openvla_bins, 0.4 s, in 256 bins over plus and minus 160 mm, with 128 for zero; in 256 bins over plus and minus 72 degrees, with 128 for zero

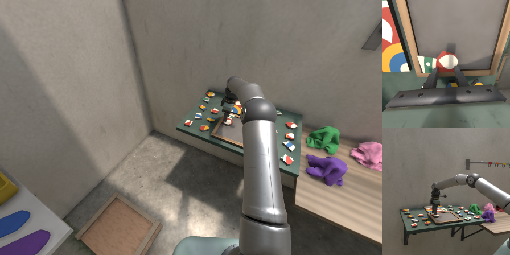R 211 -62 941, -2 69 72, -44 64 -63, 40. Camera 665, 0 -72 -70

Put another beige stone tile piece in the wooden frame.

81 84 160 146 132 157 93
